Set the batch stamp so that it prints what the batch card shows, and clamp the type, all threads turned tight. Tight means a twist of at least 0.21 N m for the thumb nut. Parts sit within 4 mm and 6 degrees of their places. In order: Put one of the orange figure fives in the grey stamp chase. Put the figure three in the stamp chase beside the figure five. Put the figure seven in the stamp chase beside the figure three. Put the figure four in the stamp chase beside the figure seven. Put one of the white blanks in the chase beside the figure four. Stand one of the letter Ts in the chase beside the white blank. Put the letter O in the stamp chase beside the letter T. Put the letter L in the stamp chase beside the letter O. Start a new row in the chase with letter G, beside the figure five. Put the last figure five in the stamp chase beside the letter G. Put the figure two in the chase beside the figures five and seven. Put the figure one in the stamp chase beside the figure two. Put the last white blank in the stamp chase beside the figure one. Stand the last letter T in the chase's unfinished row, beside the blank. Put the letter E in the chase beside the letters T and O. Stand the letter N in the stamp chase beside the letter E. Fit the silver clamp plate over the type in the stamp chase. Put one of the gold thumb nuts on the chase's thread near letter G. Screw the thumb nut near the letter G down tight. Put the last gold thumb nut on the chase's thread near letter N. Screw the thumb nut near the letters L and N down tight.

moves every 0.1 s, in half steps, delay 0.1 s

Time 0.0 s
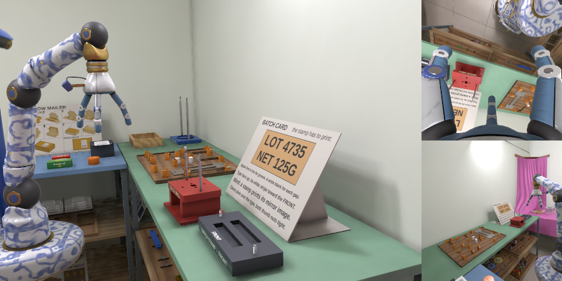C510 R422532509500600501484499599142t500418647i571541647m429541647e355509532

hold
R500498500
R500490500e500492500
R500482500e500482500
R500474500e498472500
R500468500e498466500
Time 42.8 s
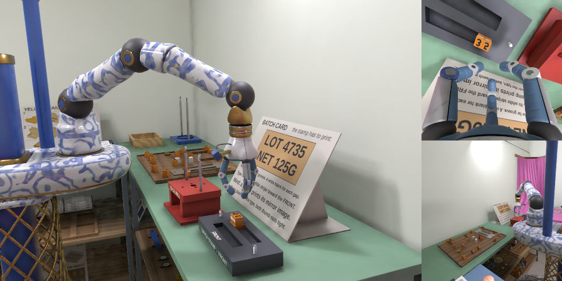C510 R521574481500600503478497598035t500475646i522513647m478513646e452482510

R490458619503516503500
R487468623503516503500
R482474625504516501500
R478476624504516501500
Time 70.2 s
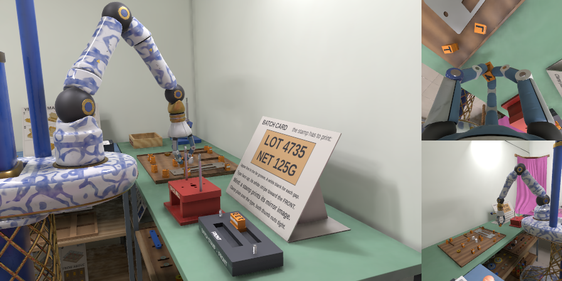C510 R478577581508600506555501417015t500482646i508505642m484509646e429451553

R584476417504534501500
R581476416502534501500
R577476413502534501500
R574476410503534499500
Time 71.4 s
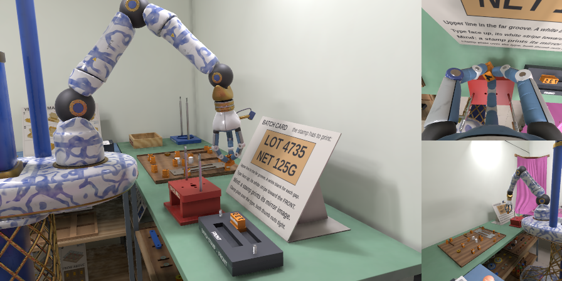C510 R518562518511599508482510402015t500482646i508505642m484509646e448451530

R519484386504534501500
R513500386504534501500
R509518384504534501500
R505536389504532499500
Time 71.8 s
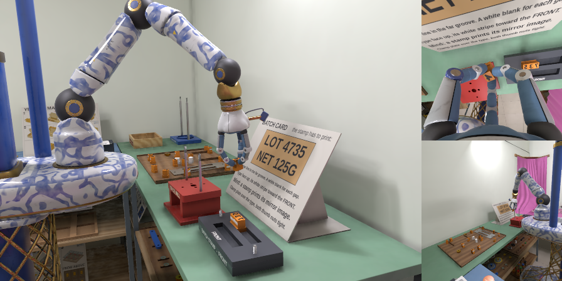C510 R521561496511599508460512409015t500482646i508505642m484509646e453453523

R503548391504530499500
R500552392504530501500
R497554395502528501500
R495548407503524499500
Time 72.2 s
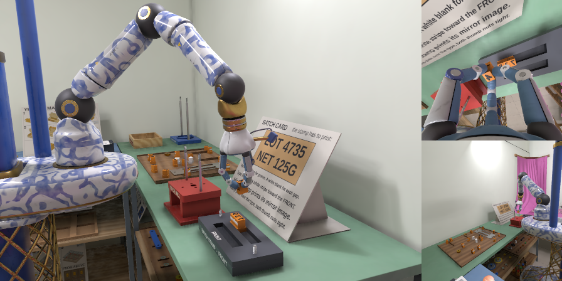C510 R522573469512599509438515423015t500482646i508505642m484509646e465464509

R496540422503522499500
R497528444502516501500
R498518463500510500500
R500508483
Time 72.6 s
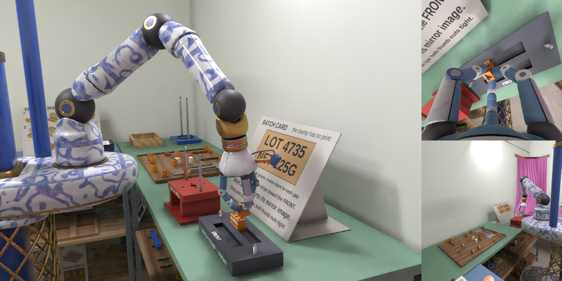C510 R521579457513599510430516431015t500482646i508505642m484509646e469470501

R500502494
hold
hold
R499504504498494499500
R498508506496486501500
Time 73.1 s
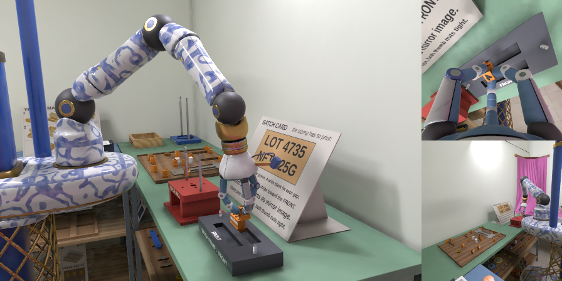C510 R521580455513599509429516431015t500482646i508505642m484509646e470471500

R499514504496488501500
R499520502497492501500
R500524500
R500524500
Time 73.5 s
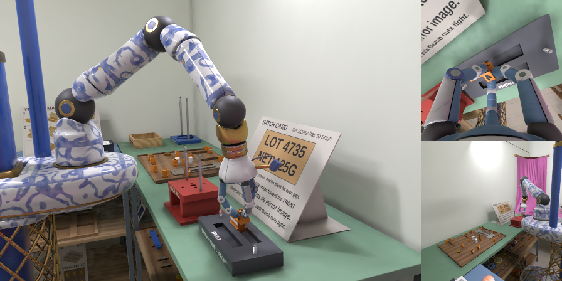C510 R521584456512599508435514425015t500482646i508505642m484509646e471473500

R499518502
R499514502
R498508499
R496504499
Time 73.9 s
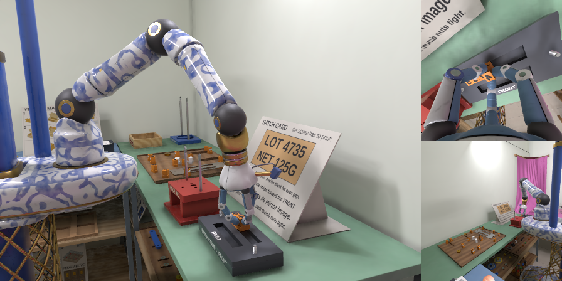C510 R521587456512599508435514425015t500482646i508505642m484509646e472474499

R497504501498500506500
R503506503495500513500
R507508505494500517500
R505510504495500515500i500499500m507489495
